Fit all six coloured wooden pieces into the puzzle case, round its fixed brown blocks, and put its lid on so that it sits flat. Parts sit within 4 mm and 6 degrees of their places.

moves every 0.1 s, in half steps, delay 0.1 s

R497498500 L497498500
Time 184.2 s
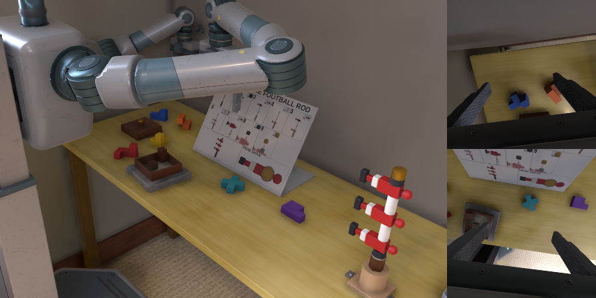C528 R501630556500600500571500429128e532575478 L464667702500600500571500429128e391631671

R497494500 L497494500
R497484500e501488504 L497484500e504484499
R497470500e501474504 L499470498e504470499
R497454500e501460504 L497454500e504456499
R496442498e501450504 L496440498e504446499
R497438500e501446504 L496438498e504442499
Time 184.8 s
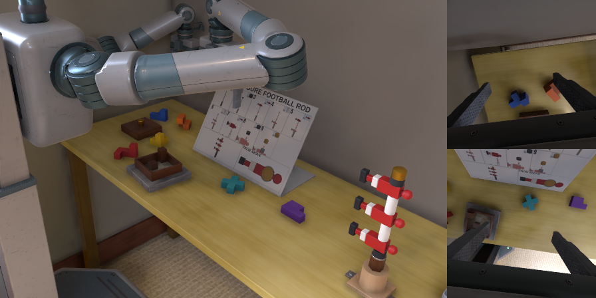C528 R501626556500600500571500429128e532572478 L464664702500600500571500429128e391627671

R497438500e501446504 L497440500e506440498
R497440500e501444504 L497440500e506440498
R497440500e501444504 L497440500e506440498
R497440500e501444504 L499440498e504440499
R497444500e501448504 L499444498e504442499
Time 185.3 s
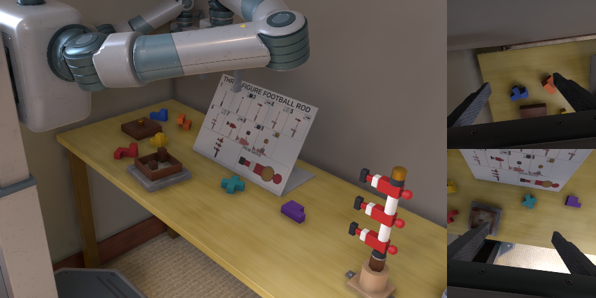C528 R501614556500600500571500429128e532560479 L464651702500600500571500429128e391616671

R497448500e501450504 L497448500e504446499
R497450500e501452504 L497450500e503448498
R497450500e501452504 L497450500e503448498
R497448500e501452504 L496448498e503446498
R497444500e501448504 L496444498e504444499
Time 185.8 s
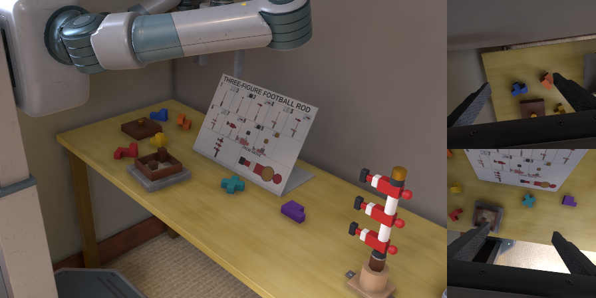C528 R501604556500600500571500429128e532550479 L464641702500600500571500429128e391605671

R497444500e501448504 L496444498e504444499
R497446500e501450504 L497446500e504446499
R497450500e501454504 L497450500e506448498
R497458500e502456503 L497458500e503452498
R497470500e502466503 L497472500e502462496
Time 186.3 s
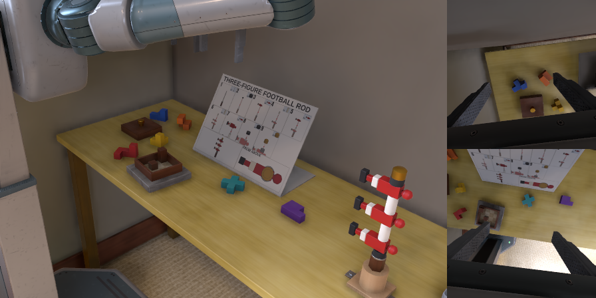C528 R501594556500600500571500429128e532539479 L464631702500600500571500429128e391595671

hold
hold
hold
hold
hold
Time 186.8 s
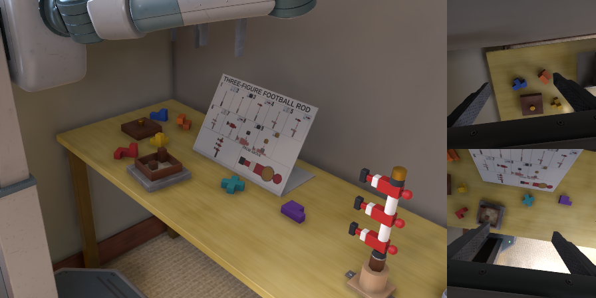C528 R501590556500600500571500429128e532535478 L464628702500600500571500429128e391591671

B499493502
B497482506
B496469511
B494457514
B493447516
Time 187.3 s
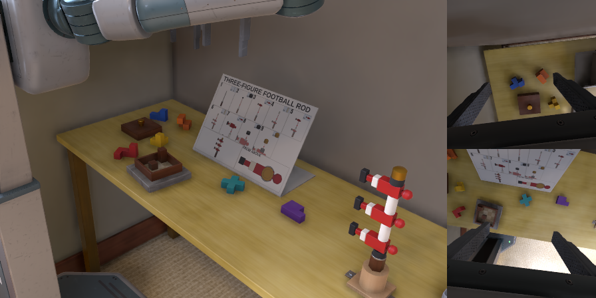C528 R505590553500600500572499431128e537535476 L465628698500600500572500431128e393591666

B492440518
B492437520
L497498500 B492436521
B493438521
B493443519
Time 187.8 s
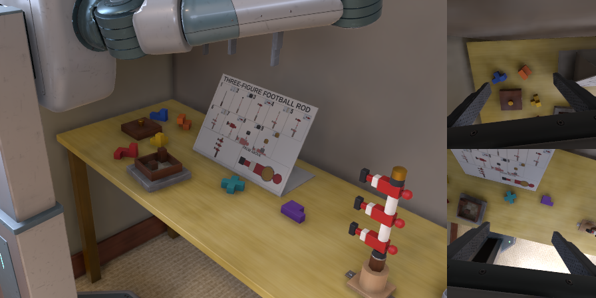C528 R524590536500600500577500436128e559535462 L474627677500600500577500436128e403591642

R496498501 B494451516
B495460512
B496471509
B498484505
hold
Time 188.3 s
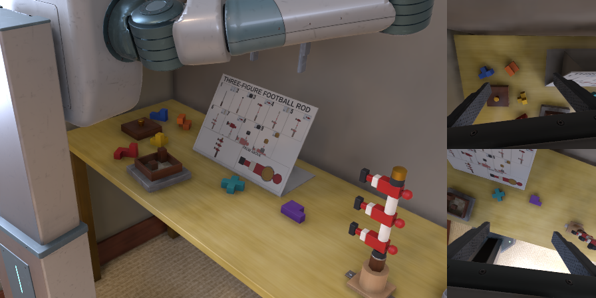C528 R537590526499600500580500440128e578535454 L481627665499600500580501440128e411591625

hold
hold
hold
hold
hold
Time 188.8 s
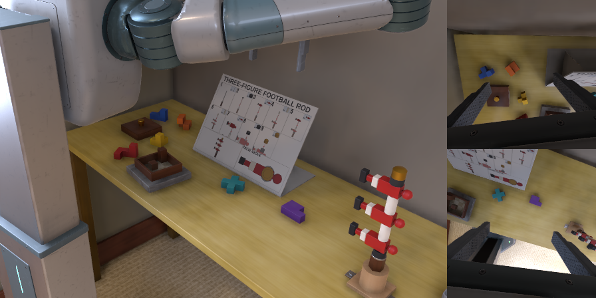C528 R536590527500600500580500440128e579535454 L480627666500600500580500440128e412591624

hold
hold
hold
hold
hold
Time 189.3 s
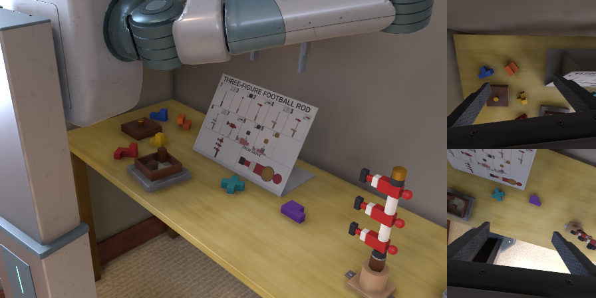C528 R537590526500600500580500440128e579535453 L480627665500600500580500440128e412590624

hold
hold
Le493484508
Le483468518
Le475454524
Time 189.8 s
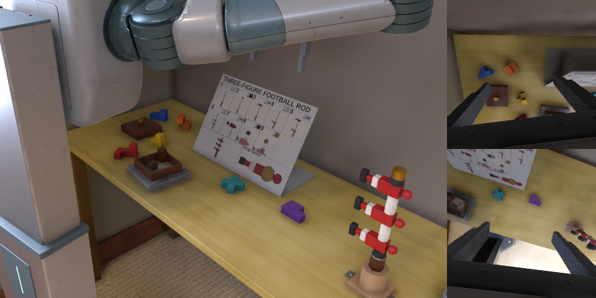C528 R537590526500600500580500440128e579535453 L480627665500600500580500440128e412590624

Le474448525
Le475446524
Le478446521
Le480442520
Le483442518
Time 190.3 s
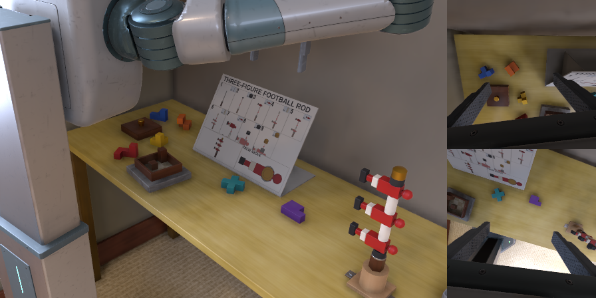C528 R537590526500600500580500440128e579535453 L480627665499600500580501440128e406581629

Le486442515
Le490442513
Le494436512
Le497434510
Le498434507
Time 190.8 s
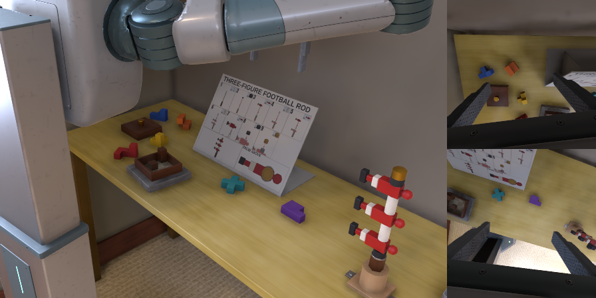C528 R537590526500600500580500440128e579535453 L480627665499600500580501440128e402569632

Le501438504
Le504442502
Le508452501
hold
hold
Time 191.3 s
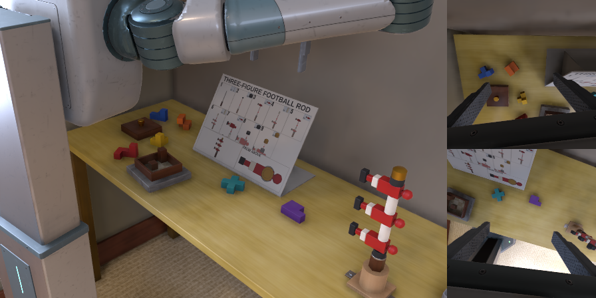C528 R537590526500600500580500440128e579535453 L480627665500600500580500440128e401556634

hold
hold
L496502498500500500460
L487516502500504500460
L476536508500512500460
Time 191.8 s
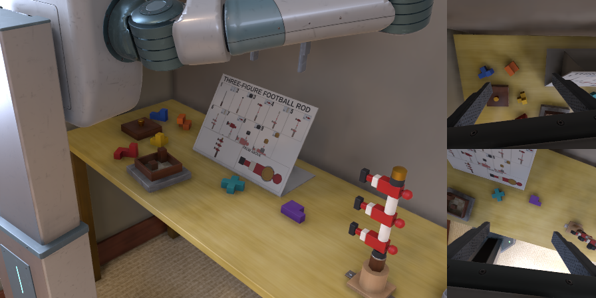C528 R537590526500600500580500440128e579535453 L480627665500600500580500440108e401554634

L459564516500530500460
L447586523500550500463
L436604528500566500500
L432614529499576498500e463558500
L428618531500582500500e466556498
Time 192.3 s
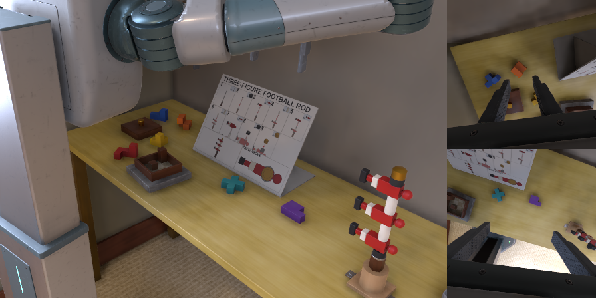C528 R537590526500600500580500440128e579535453 L472642669499600500560500420046e395562634

L428618531502584499500
L428618531502584499500
L426618531502584499500
L426614531500584500500
L424610532500582500500
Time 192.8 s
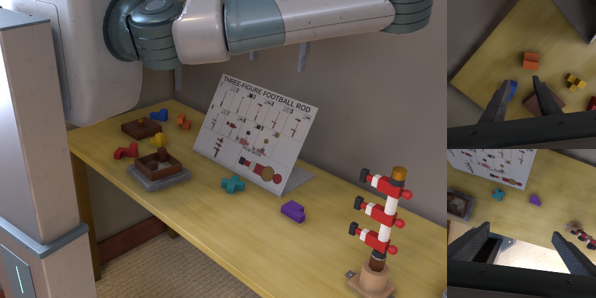C528 R537590526500600500580500440128e579535453 L458666676500600500507500400046e388573634

L428596531500570500500
L433582528502556499500
L447560523502536499500e494530492
L458542517502520499500
L474524509
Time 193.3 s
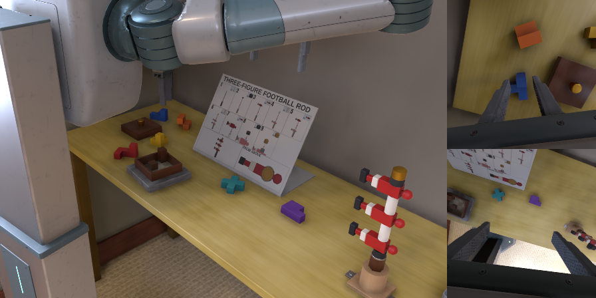C528 R537590526500600500580500440128e579535453 L445684682500600499466499406046e384584632

hold
hold
hold
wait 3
L498494497
hold
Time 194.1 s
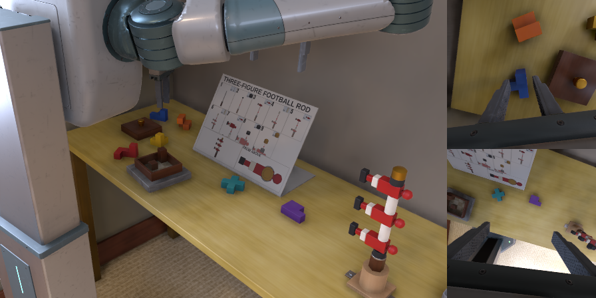C528 R537590526500600500580500440128e579535453 L443687683500600500464500407046e383585632

hold
hold
hold
L500518497500502500500
L500538497
L502550496
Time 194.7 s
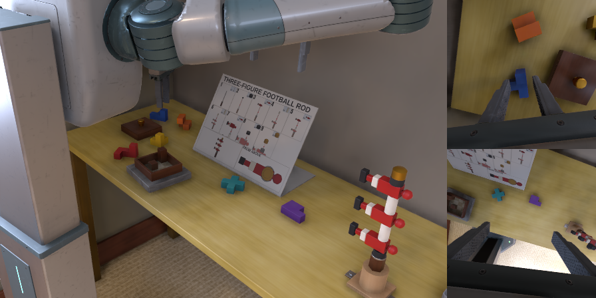C528 R537590526500600500580500440128e579535453 L443687683500600500464500407046e383585632

L500546497
L500530497
L498516497
hold
L499500498
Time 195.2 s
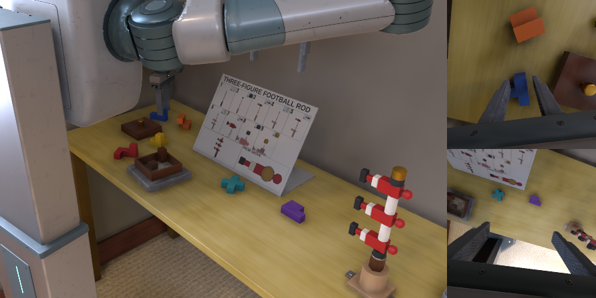C528 R537590526500600500580500440128e579535453 L443695682500600499463500407046e386590630

hold
L499498498500500500460
L499498498500500500460
L499498498500500500462
hold
L498486497
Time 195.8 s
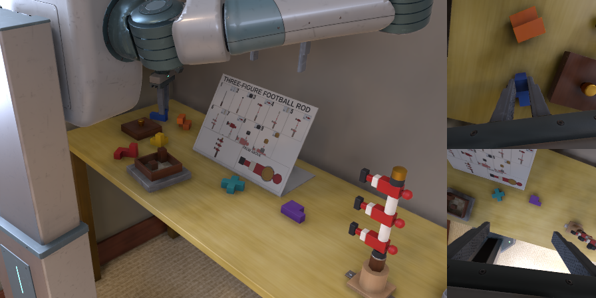C528 R537590526500600500580500440128e579535453 L443695683500600499463499407023e387590630

L498464497
L498430497
L500398493500498500500e467438520
L502382473500492500500
L509382443500484500500
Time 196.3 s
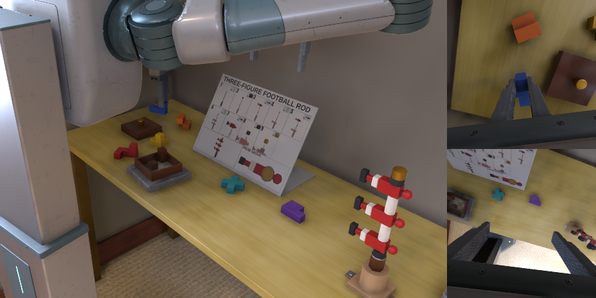C528 R537590526500600500580500440128e579535453 L443685682500600500464500407023e382585632

L516404408500474500500
L521434379498466501500
L525464361498462501500
L526484352497460500500e483492500
L528494348497460500500
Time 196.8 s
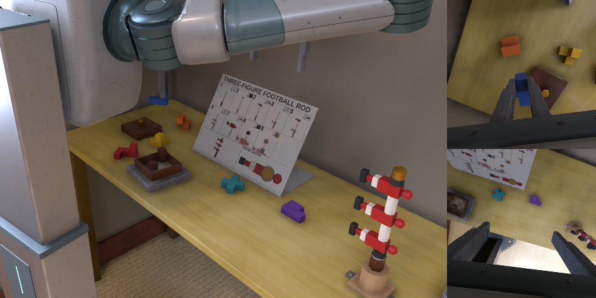C528 R537590526500600500580500440128e579535453 L447669662500600501483501402023e371574634

L528498348497460500500
L527500347497460500500
L527500347497460500500
L528498348500458500500
L528498348500458500500e540522497
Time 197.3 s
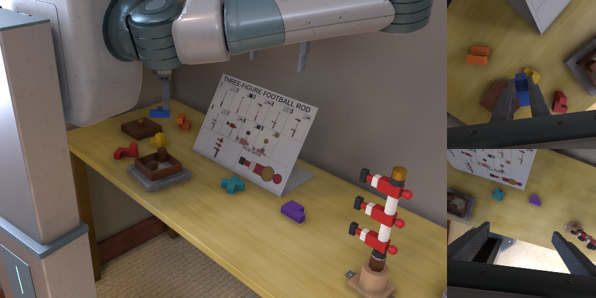C528 R537590526500600500580500440128e579535453 L452669633500600500510500401023e371576634

L528498348500458500500e549528495
L527498350497460500500e558528494
L527498350497460500500
L527498350497460500500
L528502351500460500500
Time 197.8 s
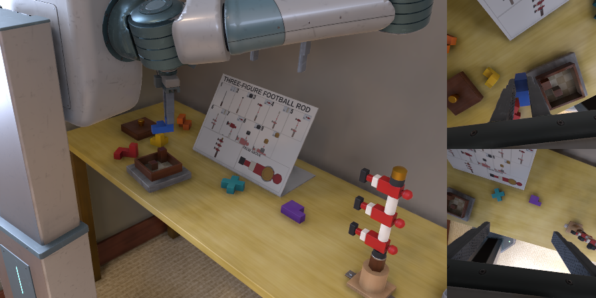C528 R537590526500600500580500440128e579535453 L458669603500600500538500407023e380581633

L526508352500460500500
L523522365500466500500
L519538386497474500500
L515548416497484500500
L509552448
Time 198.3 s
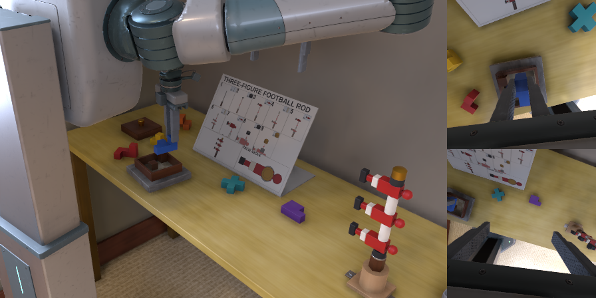C528 R537590526500600500580500440128e579535453 L463673576500600500558500419023e396592628

L504542475e515528484
hold
L498510497
hold
hold
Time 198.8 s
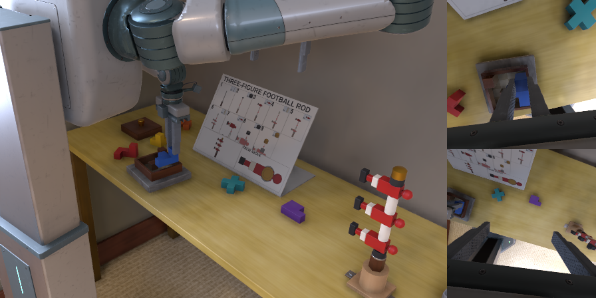C528 R537590526500600500580500440128e579535453 L465680571500600499560500420023e399599624

hold
hold
hold
L497498502
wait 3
L497502502
L497508502502498499500
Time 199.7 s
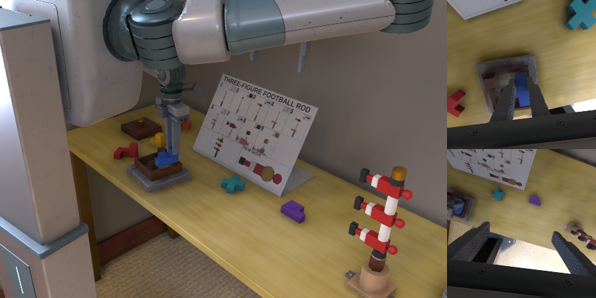C528 R537590526500600500580500440128e579535453 L464680572500600499560500420023e399599624

L497516502
L498522501
L497526500500500500500
L499528498
L499530498
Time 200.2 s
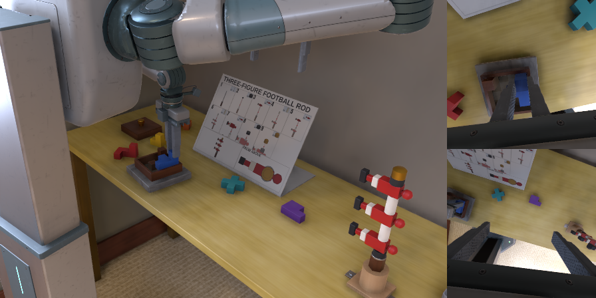C528 R537590526500600500580500440128e579535453 L464684572500600500561500421023e399600623

L497528500
L497524500
L497518500
L497512500
hold
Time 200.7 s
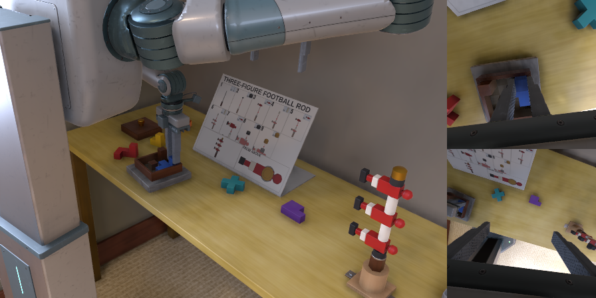C528 R537590526500600500580500440128e579535453 L464689572500600500561500421023e398603622

hold
L499502498500500500510
hold
L499500498
hold
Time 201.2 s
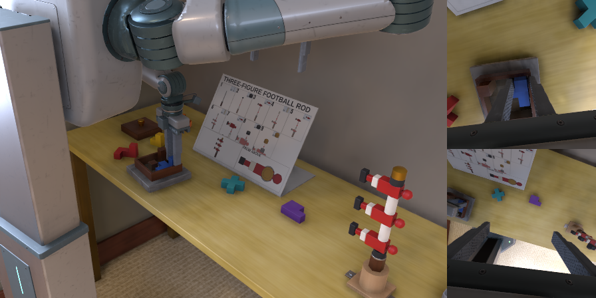C528 R537590526500600500580500440128e579535453 L465690572500600500561500421033e398604622

hold
hold
L497494500
L497476500
L492456503500502500500
L472438519500514500500e479450528
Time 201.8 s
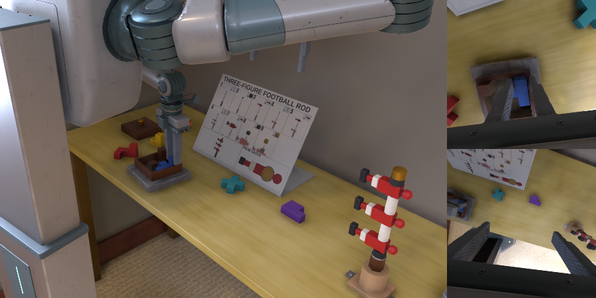C528 R537590526500600500580500440128e579535453 L464689572500600500561500420033e398604622

L447434540500530500513
L420444563500548500500
L399464576500560500500
L387482585500566500500
L383496588500570500500
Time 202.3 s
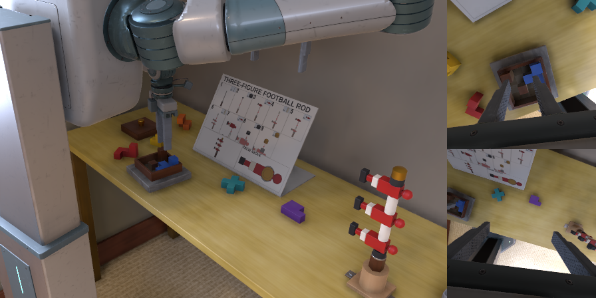C528 R537590526500600500580500440128e579535453 L454678580500600500542500409046e387592629

L383508588500570500500e367438513
L388518584500568500500
L401530575500562500500
L417538563501552502500
L438540547501534502500
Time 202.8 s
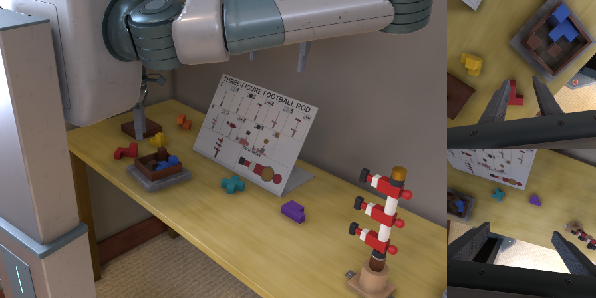C528 R537590526500600500580500440128e579535453 L432680598501600500496500400046e360581631

L455534534501520502500
L474524519
hold
hold
L497500500
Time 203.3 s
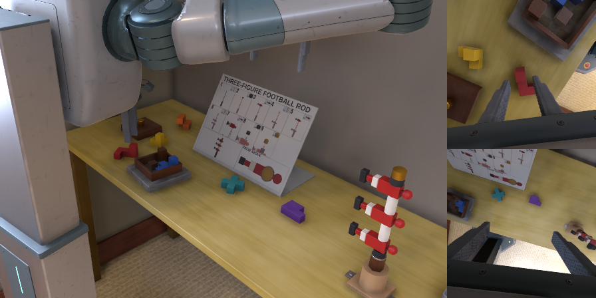C528 R537590526500600500580500440128e579535453 L424686605500600500480500402046e352580630

hold
hold
L499518498
L499538498
L499548498
L500546497
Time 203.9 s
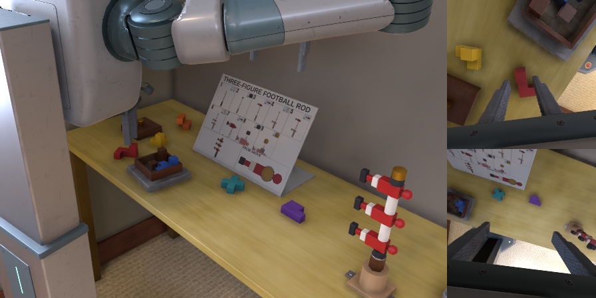C528 R537590526500600500580500440128e579535453 L423690605500600500481500402046e353581630

L502532499
L499518498500500500460
L499506498500500500460e507498502
L499500498500500500460
L499500498500500500490
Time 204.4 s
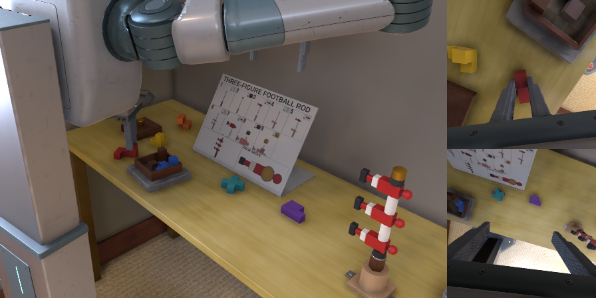C528 R537590526500600500580500440128e579535453 L423695605500600500480500402023e354585629

L499496498500500500490
L499480498500500500490
L499458498
L499428498502498499500
L502406496500490500500
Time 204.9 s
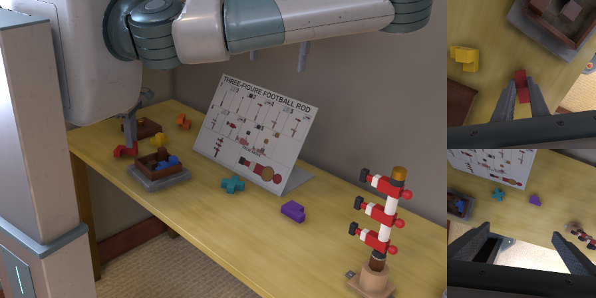C528 R537590526500600500580500440128e579535453 L424692605500600500481500402023e354583629

L514392485500470500500
L530392470500446500500e517464512
L551410449500428500500
L570436430500418500500
L581466419498416501500
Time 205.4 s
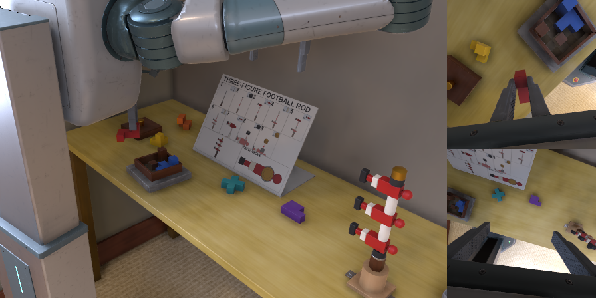C528 R537590526500600500580500440128e579535453 L429672600500600500510500400023e354576631

L585488413498418501500
L577506422500430500500
L565520433500444500500e591554491
L545528454500464497500e564542489
L527530470
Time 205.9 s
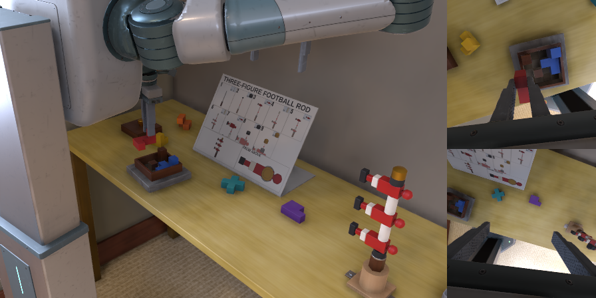C528 R537590526500600500580500440128e579535454 L444672585499600500556500417023e374585631

L511522484
L502512493
L499504498500500500500
hold
hold
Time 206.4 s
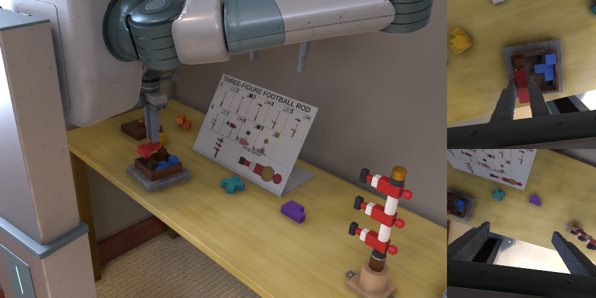C528 R537590526500600500580500440128e579535453 L447675582500600500560500420023e379590630

hold
L499502498
L499506498
L498516497
L496524498
L497532500
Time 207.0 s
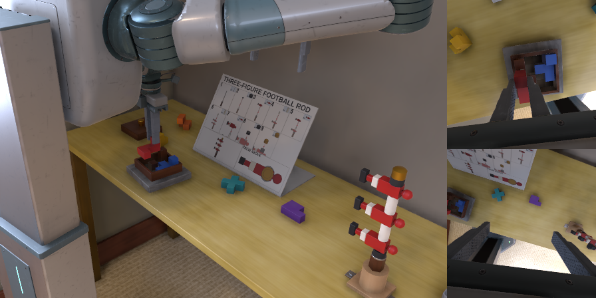C528 R537590526500600500580500440128e579535453 L447677582500600500560500420023e379590630

L497534500
L499536498
L499534498
L499534498
L497534500
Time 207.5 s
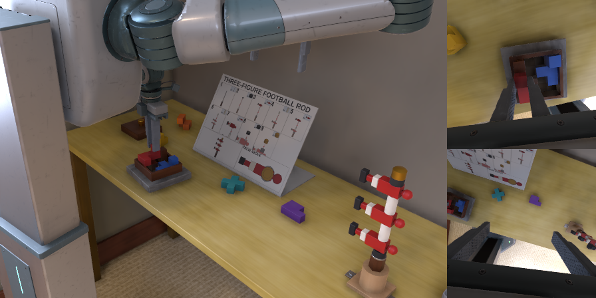C528 R537590526500600500580500440128e579535453 L447684582500600500560500420023e379594628

L497528500
L497522500
hold
hold
hold
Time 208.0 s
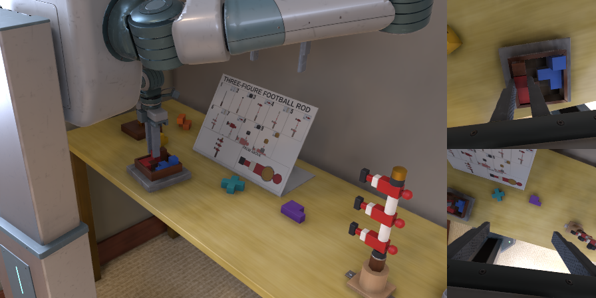C528 R537590526500600500580500440128e579535453 L447689582500600500560500420023e379598627

hold
L499500498500500500510
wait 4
L497496500
L498484501
L498464501500498500500
